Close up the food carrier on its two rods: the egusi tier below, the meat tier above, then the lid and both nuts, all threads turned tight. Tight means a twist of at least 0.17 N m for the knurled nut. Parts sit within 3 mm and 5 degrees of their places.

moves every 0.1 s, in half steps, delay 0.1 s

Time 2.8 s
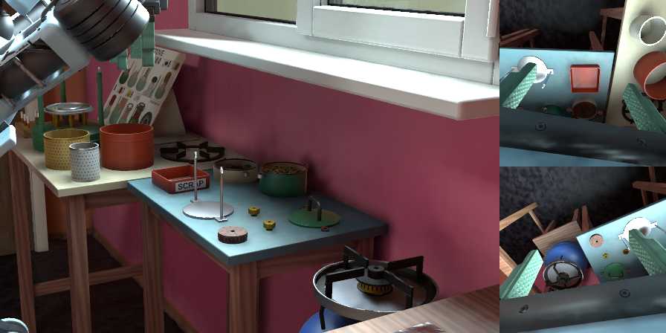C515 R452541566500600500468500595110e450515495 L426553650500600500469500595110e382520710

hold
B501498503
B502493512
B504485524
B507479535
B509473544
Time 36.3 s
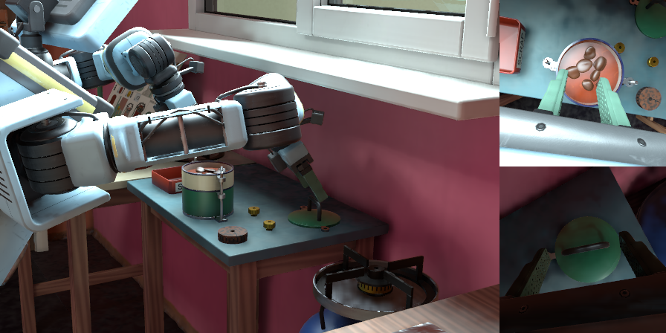C515 R534614614551585513525500403088e506557530 L470590631540589521547500412038e403557681

L461470586496500509500
L460470587495500511500
L463470586495500511500e434492543
L463470586494498508500
L461470586496498509500e437484533
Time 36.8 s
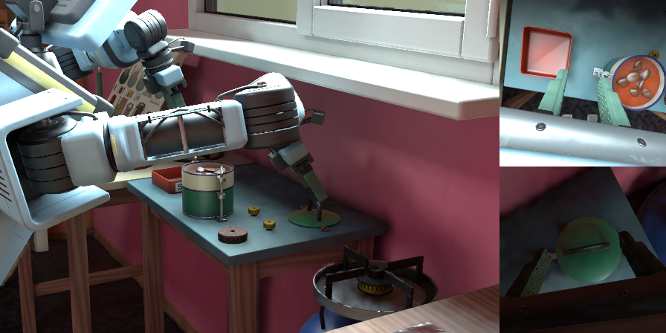C515 R534614614551585514526500403088e506557530 L460582653532593517547500412038e389557691

L462472584496500509500e436474524
L465472581496500509500e443480520
L469476569497500507500e456492515
L477482551498500505500
L486490531498500504500
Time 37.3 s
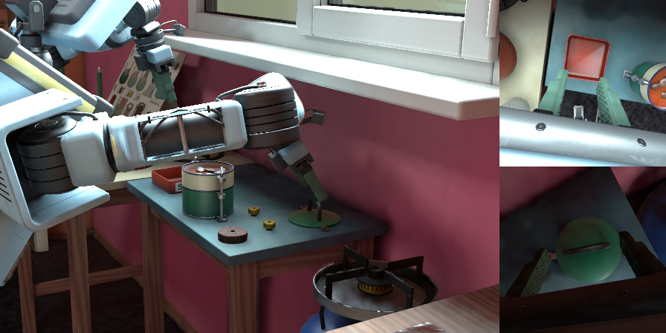C515 R534614614551585514526500403088e506557530 L451575674526596513547500412038e373552697

hold
L499500502
hold
hold
R501508498500502500500
R501518498
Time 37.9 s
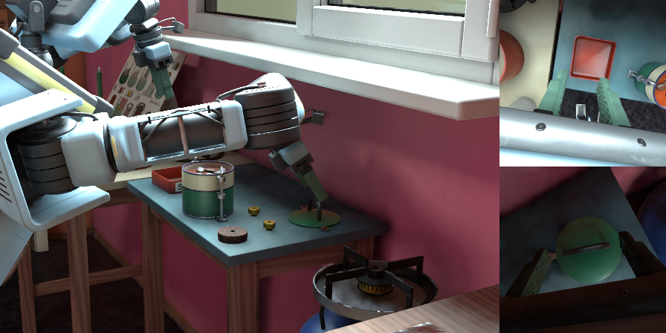C515 R535614614551585513525500403088e506557530 L450574676524596513547500412038e371553698

R500524500
R500526500
R500524500
R500520500
R500516500
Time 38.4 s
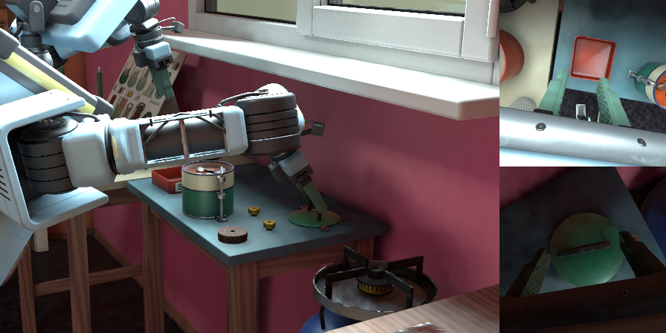C515 R535621614551585513525500403088e507560531 L450574676524596513547500412038e371553698

R500512500
R500508500
hold
hold
R500500500500500500460
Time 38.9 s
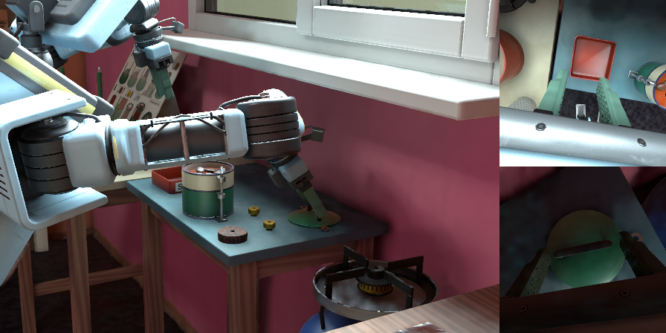C515 R535623614551585513525500403088e507561531 L450574676524596513547500412038e371553698

R500500500500500500460
R500500500500500500460
R500500500500500500460
R500500500500500500490
R500500500500500500490
R500500500500500500490
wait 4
R494484495
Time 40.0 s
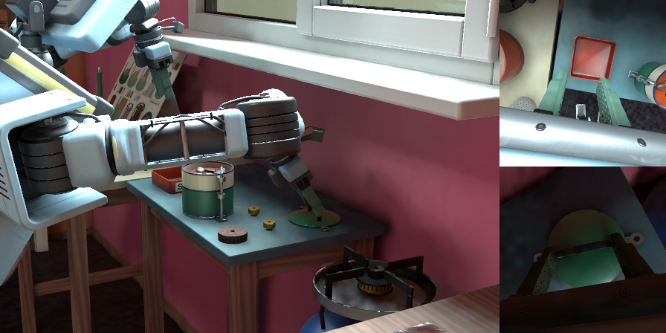C515 R535623614551585513525500403070e507561531 L450574676524596513547500412038e371553698

R483468490
R461454480500498500500 L500498500
R437450469500494500500e498468466
R425446462500494500500e494464464
R422444460499494502500e493464468
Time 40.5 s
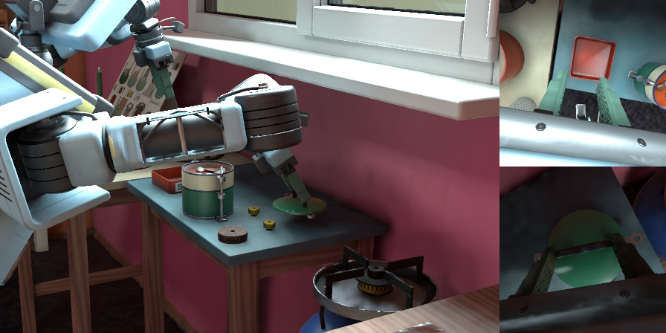C515 R524613609551584515527500404070e507556526 L450574676524596513547500412038e371552698

R424438465497494501500
R427428473500494500500
R429424483500494500500
R430426495499494502500
R421442515497492501500e485454533
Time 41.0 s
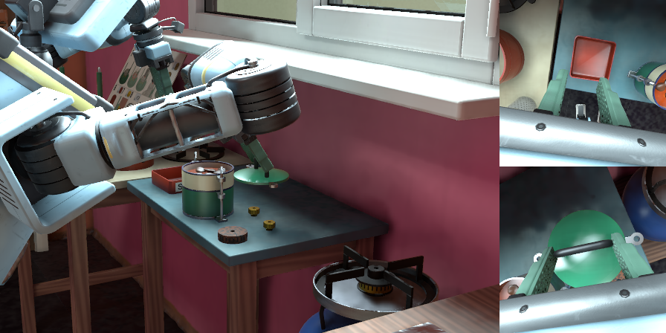C515 R504594601551584518533500406070e504546519 L450574676524596513547500412038e371552698

R410462534498490499500e482456558
R407486550500490500500e482468578
R411502556499490502500e481478586
R417512557499490502500e476484586
R423512553502492501500
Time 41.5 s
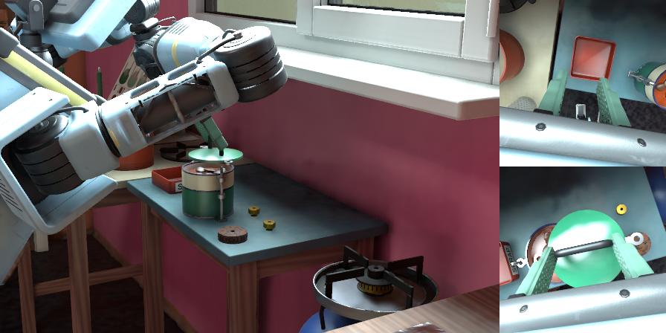C515 R478589614548585522542499409070e498536540 L450574676524596513547500412038e371552698

R440510541502494501500
R460506526500496500500
R482504511
hold
hold
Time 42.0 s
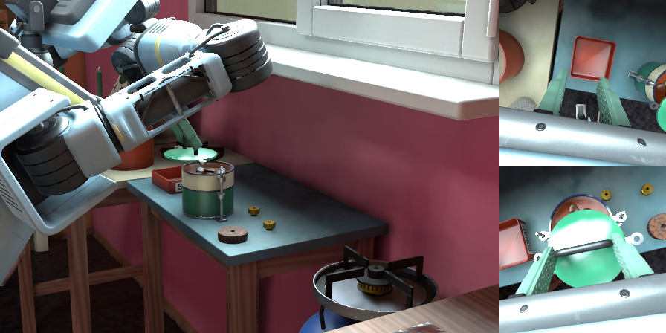C515 R469590620548585523545500410070e494535550 L450574676524596513547500412038e371552698

hold
R514500508
R527500519503498499500
R536500523
R538500522
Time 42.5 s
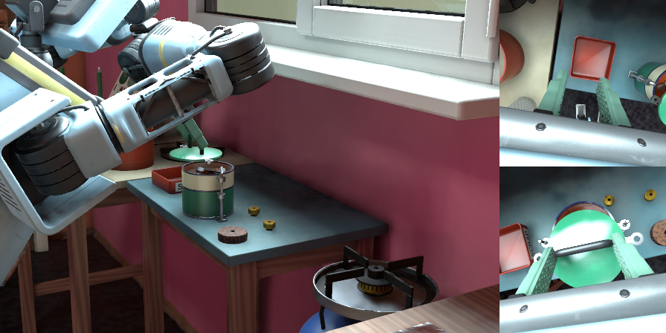C515 R473590623548584525545500411070e495536550 L450574676524596513547500412038e371552698

R526504516501500498500
R513508510
R505506504
hold
hold
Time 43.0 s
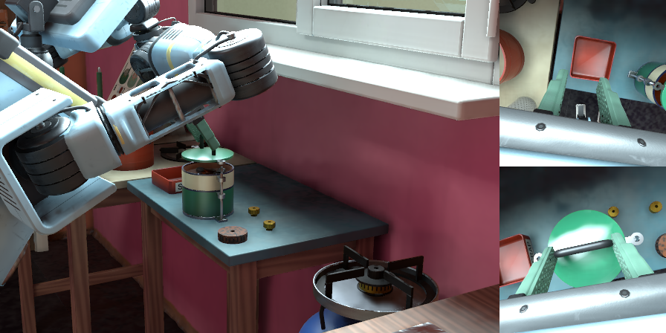C515 R478591626548584525545500411070e496539550 L450574676524596513547500412038e371552698

hold
R500502500
R500506500
R500508500
R500508500
R500508500
R500508500
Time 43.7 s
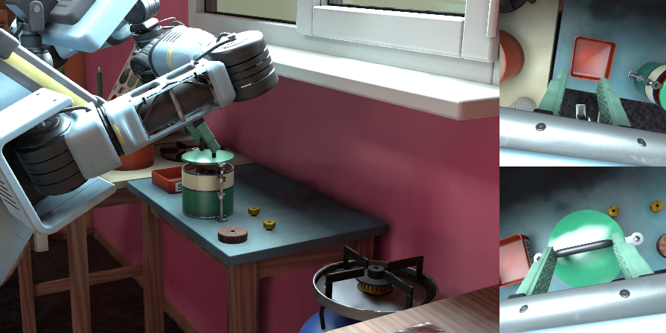C515 R478593626548584525545500411070e497540550 L450574676524596513547500412038e371552698

R500508500e501498498
R500508500e501498498
R498508499e501498498
R498510499e502504501
R500510500e502504501
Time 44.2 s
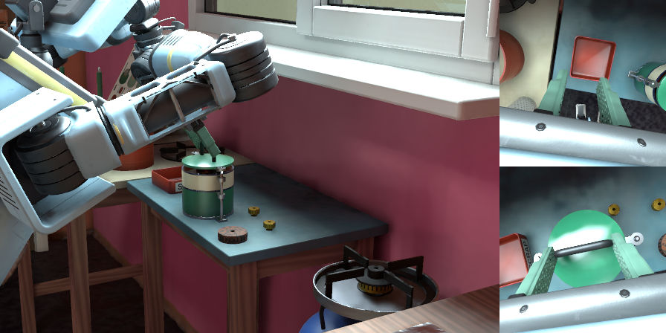C515 R478595626548584525545501411070e497540550 L450574676524596513547500412038e371552698

R500510500
R500510500
R500510500
R500510500
R500500500
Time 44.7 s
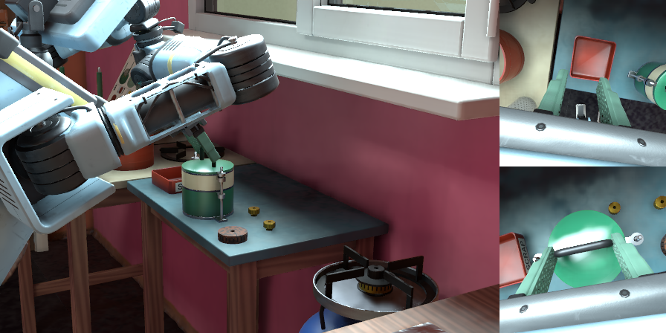C515 R478598626548584525545500411070e497541551 L450574676524596513547500412038e371552698

hold
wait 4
R500500500502500501518
hold
hold
hold
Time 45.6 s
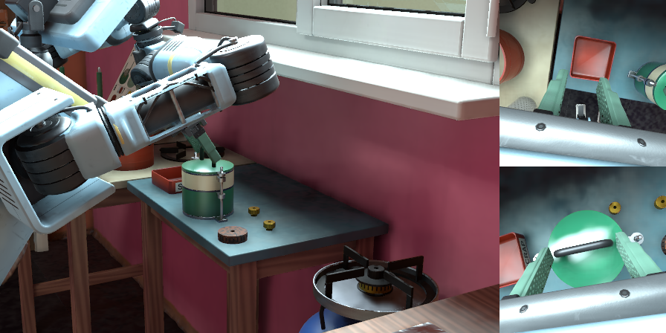C515 R478598626548584526545501411088e497541550 L450574676524596513547500412038e371552698

R500498500
R500488500
R501476498
R501470498
R503466497
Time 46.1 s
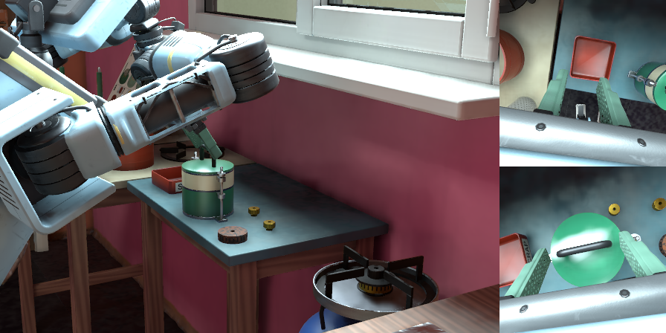C515 R478595625548584526545501411088e497540550 L450574676524596513547500412038e371552698

R515468491
R528474482500500500460
R549488465500500500460
R566504451498498499462e525514426
R575520442e526522415
